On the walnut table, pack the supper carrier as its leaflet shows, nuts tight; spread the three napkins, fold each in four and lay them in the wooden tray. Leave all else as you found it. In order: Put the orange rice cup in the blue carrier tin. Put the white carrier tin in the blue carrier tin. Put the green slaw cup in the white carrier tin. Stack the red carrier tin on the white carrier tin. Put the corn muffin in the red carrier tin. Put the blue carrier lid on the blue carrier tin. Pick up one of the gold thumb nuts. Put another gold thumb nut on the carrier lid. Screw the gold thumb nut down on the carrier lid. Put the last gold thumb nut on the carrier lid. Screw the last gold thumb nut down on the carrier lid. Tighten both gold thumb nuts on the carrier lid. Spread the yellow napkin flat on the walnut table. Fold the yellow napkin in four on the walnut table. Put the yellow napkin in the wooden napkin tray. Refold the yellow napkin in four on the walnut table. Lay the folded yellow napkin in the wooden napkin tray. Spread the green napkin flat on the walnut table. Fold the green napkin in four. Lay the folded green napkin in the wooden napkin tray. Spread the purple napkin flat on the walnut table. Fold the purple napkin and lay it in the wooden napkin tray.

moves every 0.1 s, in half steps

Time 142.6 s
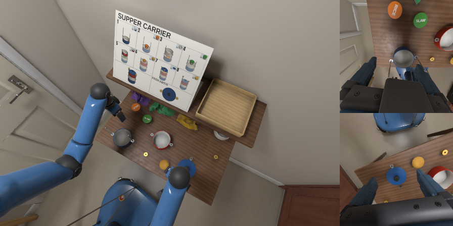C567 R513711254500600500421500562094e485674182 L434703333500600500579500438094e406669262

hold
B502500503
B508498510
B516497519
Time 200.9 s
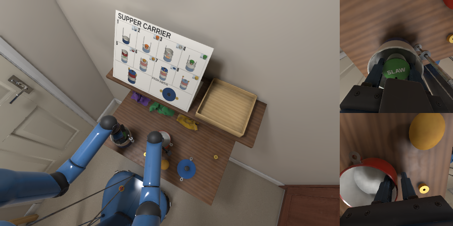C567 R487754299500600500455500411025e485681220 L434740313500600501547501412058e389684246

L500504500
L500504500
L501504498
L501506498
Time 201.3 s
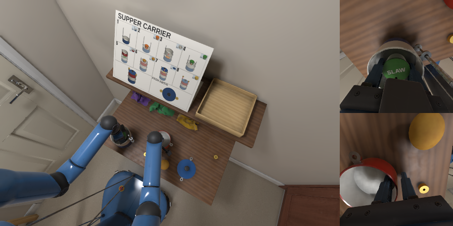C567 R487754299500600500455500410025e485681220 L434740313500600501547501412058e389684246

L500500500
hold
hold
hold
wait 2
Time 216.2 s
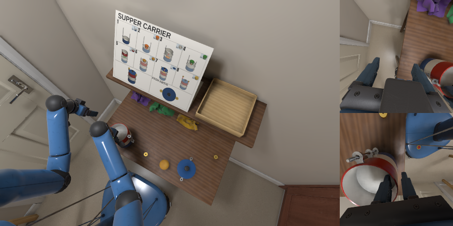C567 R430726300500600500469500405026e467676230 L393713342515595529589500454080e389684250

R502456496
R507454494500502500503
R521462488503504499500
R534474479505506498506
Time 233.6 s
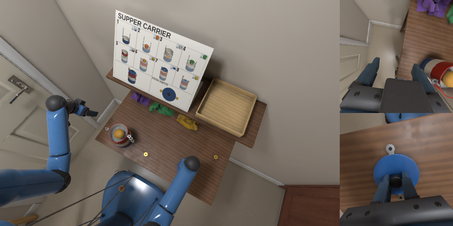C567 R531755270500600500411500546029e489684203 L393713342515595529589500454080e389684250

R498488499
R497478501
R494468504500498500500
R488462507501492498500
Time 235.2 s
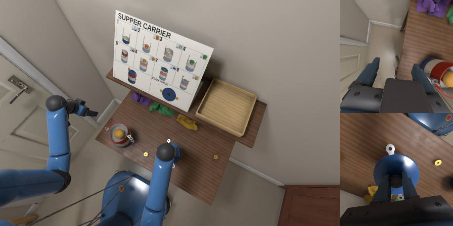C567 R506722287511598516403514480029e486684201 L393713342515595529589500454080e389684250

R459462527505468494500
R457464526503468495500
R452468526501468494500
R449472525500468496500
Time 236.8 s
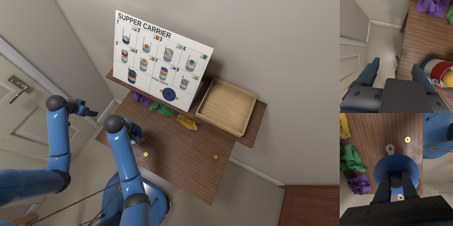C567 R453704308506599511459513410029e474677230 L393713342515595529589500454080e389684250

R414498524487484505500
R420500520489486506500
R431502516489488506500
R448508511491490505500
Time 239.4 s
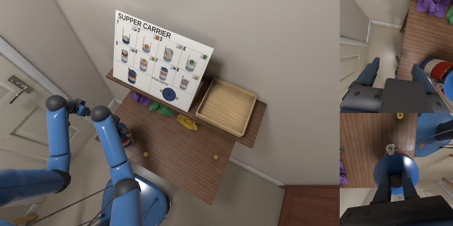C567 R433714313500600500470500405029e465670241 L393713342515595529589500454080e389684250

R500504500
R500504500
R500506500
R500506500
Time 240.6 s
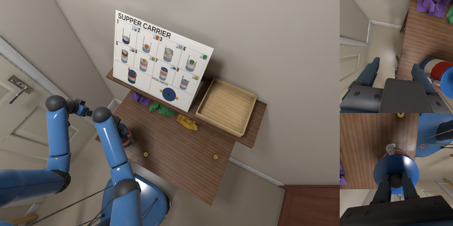C567 R433717313500600500470500405029e466670241 L393713342515594529589500454080e389684250

hold
hold
hold
hold
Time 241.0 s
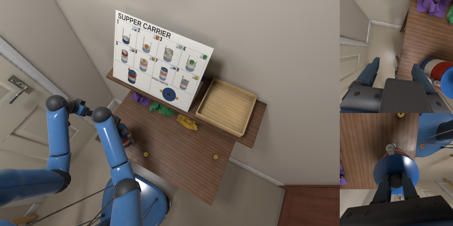C567 R433717313500600500470500405029e466671241 L393713342515595529589500454080e389684250

hold
R501500498500500500511
hold
hold
hold
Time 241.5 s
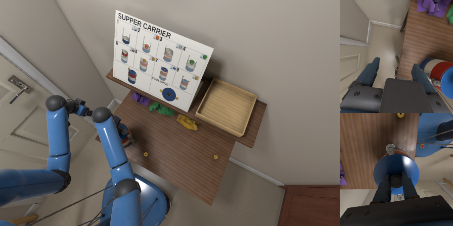C567 R433717313500600500470500405029e466671240 L393713342515595529589500454080e389684250

hold
hold
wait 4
R500496500500500500503
R500490500
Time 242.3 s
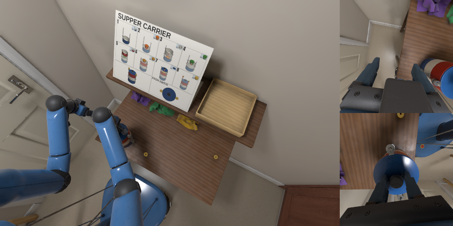C567 R434717313500600500470500405040e466671241 L393713342515595529589500454080e389684250

R500484500
R505476498
R512468497503502499500
R529470494505502498500
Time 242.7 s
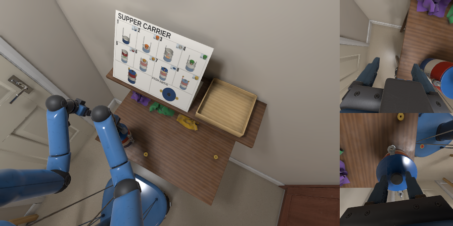C567 R435712313500600501470501405043e466671240 L393713342515595529589500454080e389684250

R549478490507502494500
R571488485510504493500
R585494483511504494500
R593502480510504493500
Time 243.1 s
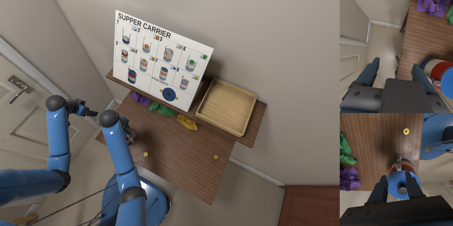C567 R449709310504600508468509406043e472676233 L393713342515595529589500454080e389684250

R595508480507504494500
R593516481506504496500
R589520480
R589524480501504498500
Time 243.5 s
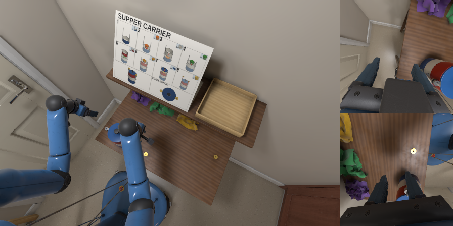C567 R470712305506599513466514407043e480680224 L393713342515594529589500454080e389684250

R590524482500504500500
R591526481500504500500
R592528479500504500500
R588530477497504501500
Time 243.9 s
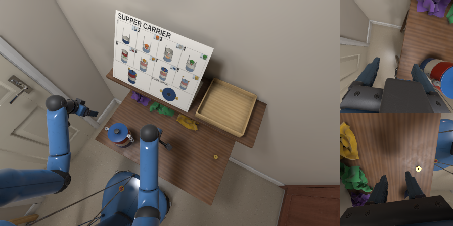C567 R490718301506599512463514408043e485682217 L393713342515594529589500454080e389684250

R584532477497504501500
R584534475496504500500
R583534475496504500500
R583536473496502500500
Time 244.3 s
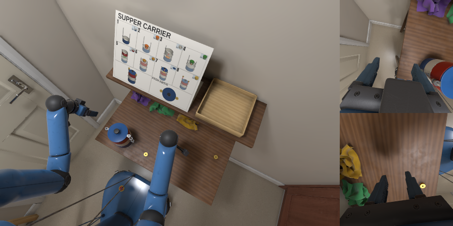C567 R509725296505599509460510409043e489683214 L393713342515594529589500454080e389684250

R585538474495502502500
R585536474495504502500
R585534474497504501500
R583534475497504501500
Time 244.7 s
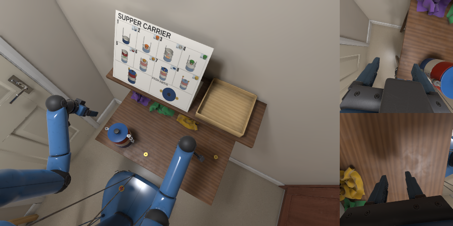C567 R528733290503600506458506410043e493682214 L393713342515594529589500454080e389684250

R583536475495504502500
R584536475
R586536476496502500500
R582534476495504502500
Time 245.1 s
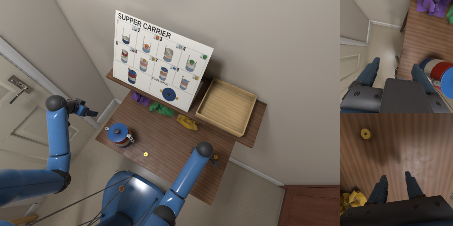C567 R546742285501600502456503410043e500681218 L393713342515594529589500454080e389684250

R577530481
R569524490498502499500
R562520500498502499500
R554516508
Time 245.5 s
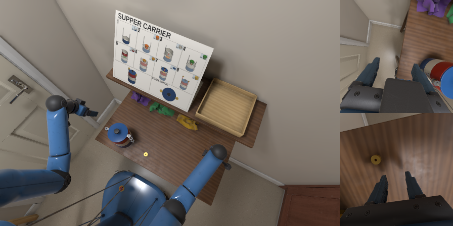C567 R562748282500600500454500411043e509677223 L393713342515594529589500454080e389684250

R551512513
R547512513
R541512512
R531516510
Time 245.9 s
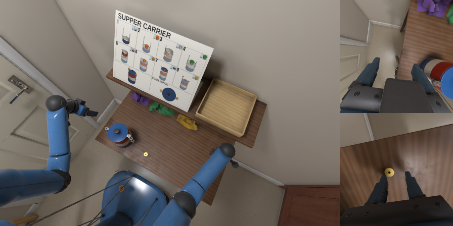C567 R572751285500600500454500411043e518671230 L393713342515595529589500454080e389684250

R523518507
R514518504
R505516503
R500512500
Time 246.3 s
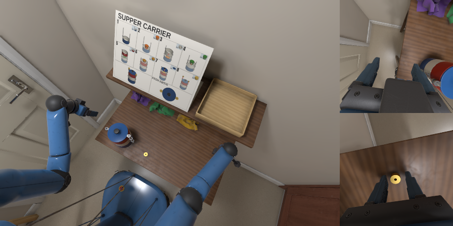C567 R576755286500600500454500411043e523667234 L393713342515595529589500454080e389684250

R500506500
R500502500
hold
hold
R499502502500500500493
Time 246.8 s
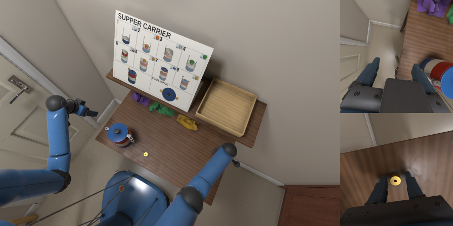C567 R576756286500600500454500411043e523667234 L393713342515595529589500454080e389684250

R500502504
R501502503499498502500
R500500500
R500500500500500500500
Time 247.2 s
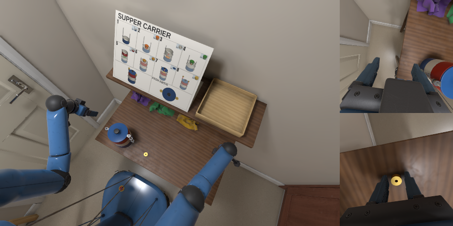C567 R576757287499600500455500411036e524666235 L393713342515595529589500454080e389684250

R500498500501500498494
hold
R498500499
hold
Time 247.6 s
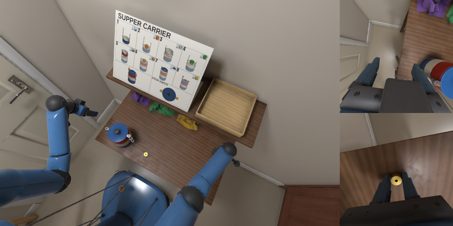C567 R576756287500600500455500411030e523666235 L393713342515595529589500454080e389684250

R500500500500500500493
hold
R500500500500500500493
hold
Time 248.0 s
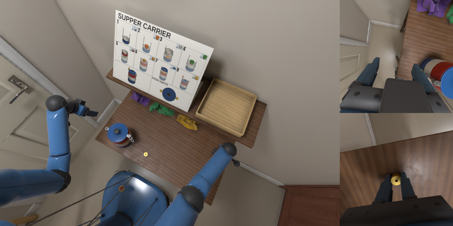C567 R576757287500600500455500411023e523666235 L393713342515595529589500454080e389684250

hold
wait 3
R499496497
R497490496
R488484492
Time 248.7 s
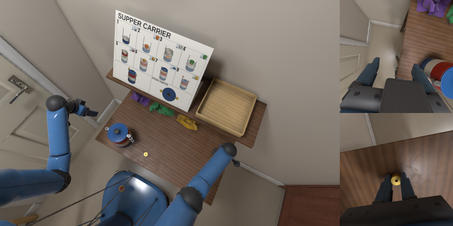C567 R575755286500600500455500411023e523667234 L393713342515595529589500454080e389684250

R477478487
R464474479
R452470475499498502500
R443470476499494502500
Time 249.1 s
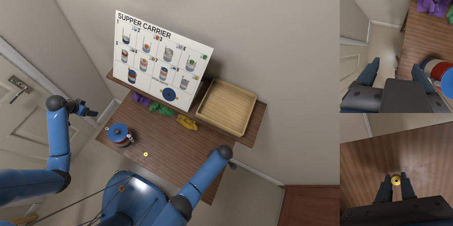C567 R567749282500600500456500410023e514675226 L393713342515595529589500454080e389684250

R440472483500488500500
R437474493500478500500
R438474500499472502500
R437476503499470502500
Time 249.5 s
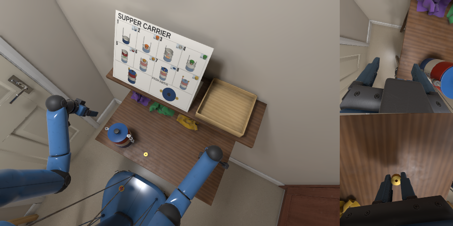C567 R553743280500600500472500404023e503680219 L393713342515595529589500454080e389684250

R438476504500470500500
R440476505500470500500
R443476504499470502500
R447480504499474502500
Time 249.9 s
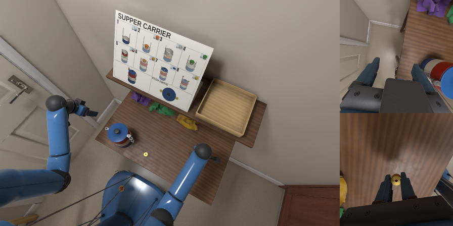C567 R540738281500600500494500400023e497682215 L393713342515595529589500454080e389684250

R455482506500478500500
R468488503500484500500
R481492502499490502500
R491496500
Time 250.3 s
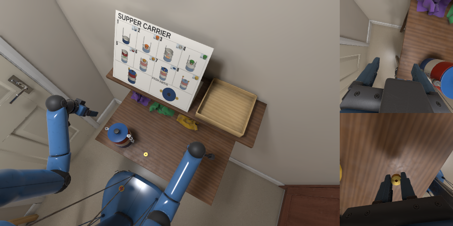C567 R534736282500600499504499400023e494682213 L393713342515595529589500454080e389684250

R497498501500498500500
hold
hold
L508496497
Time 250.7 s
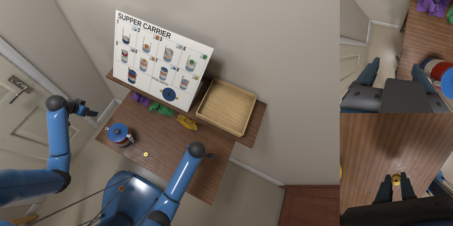C567 R533736282500600500505500400023e494682213 L393713342515595529589500454080e389684250

L519494493500500500496
L536490490
L552486487497500501500
L566482482
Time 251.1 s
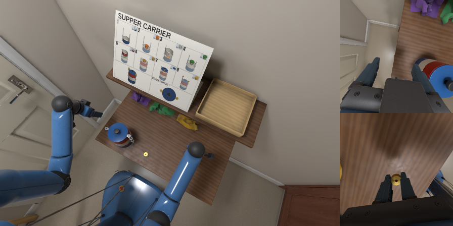C567 R533736282500600500505500400023e494682213 L402710339514595528589501454077e389684249

L576480480497500501500
L578480475497500501496
L579482473
L577486468497500501496
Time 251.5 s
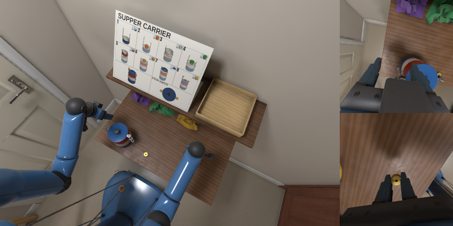C567 R534736282500600500505500400023e494682213 L420706334513595527589501454068e390684249

L574490464
L574496460496502498496
L574500455
L572500454498500499496
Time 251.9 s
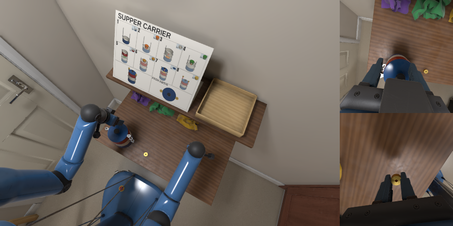C567 R534736282500600500505500400023e494682213 L436705325512596525589501454060e391684249

L570500453
L572500454497500501496
L573500452
L573502452497502501496
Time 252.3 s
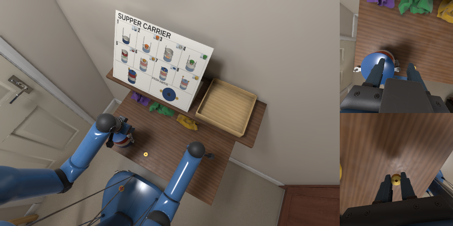C567 R533736282500600500505500400023e494682213 L452706314511596524589501454052e393684250

L571508452496502500500
L561518449493500501496
L551528447490500502500
L541540444487500505496
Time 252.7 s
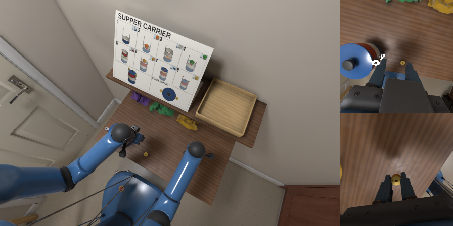C567 R534736282500600500505500400023e494682213 L465711303509598519589501454044e397684252

L533550443486500507500
L527558446486500507500
L521564455487500505500
L513568467487500505500
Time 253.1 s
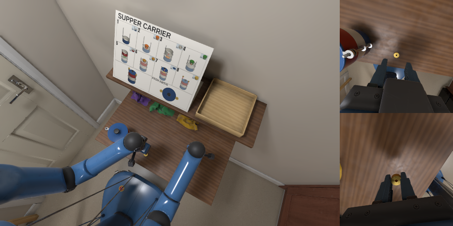C567 R534736282500600500505500400023e494682213 L471724292504600509589501454044e399684251

L504574478489500504500
L499578488492502503500
L494580495492500503500
L493574497493500501500
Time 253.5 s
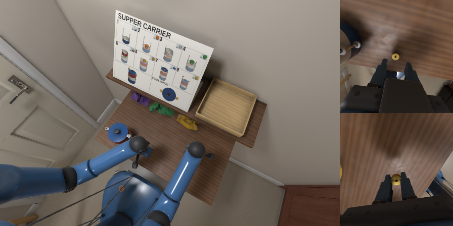C567 R534736282500600500505500400023e494682213 L470742290501600502589500454044e399684251

L495566497495500502500
L496554498
L498544499
L498534499
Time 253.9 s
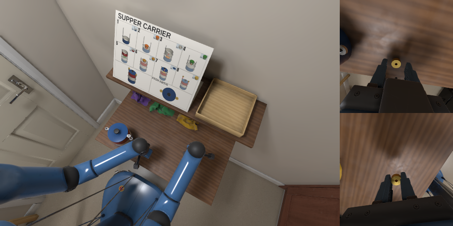C567 R534736282500600500505500400023e494682213 L470753289500600500589500454044e400684252

L500524500
L500514500
L500508500
L500504500
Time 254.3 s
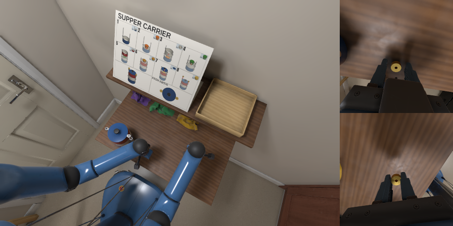C567 R534736282500600500505500400023e494682213 L470756289500600501589500454044e400683252

hold
hold
L498500499500500500493
hold
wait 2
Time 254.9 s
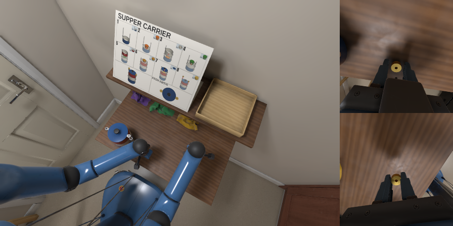C567 R534736282500600500505500400023e494682213 L469757289500600501589500454037e400683252

L499498497500500500493
hold
L500500500500500500493
hold
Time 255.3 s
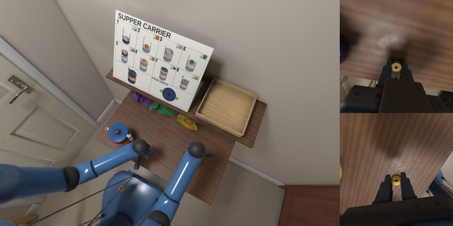C567 R534736282500600500505500400023e494682213 L469756289500600501589500454023e400683252

L500500500500500500493
hold
L500500500500500500493
L500500500500500500504
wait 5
R500494500 L500494500
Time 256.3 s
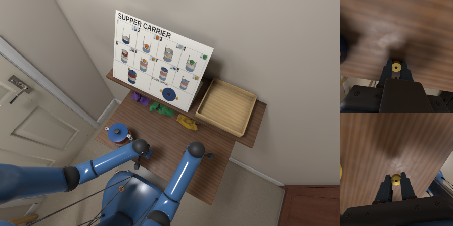C567 R534736282500600500505500400023e494682213 L469756289500600501589500454022e400683252

R500482500e500482500 L500482500e502482501
R500464500e500464500 L500466500e502464501
R501454498e500456500 L500456500e502456501
R499456497e500458500 L498456499e500458500
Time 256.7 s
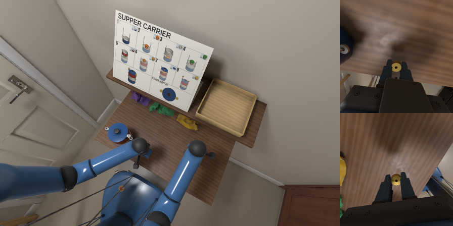C567 R534730282500600500505500400023e494676213 L469751289500600500589500454022e400677252

R498466499e498460499 L498464499e502460501
R500482500e500476500 L500480500e502476501
hold
hold
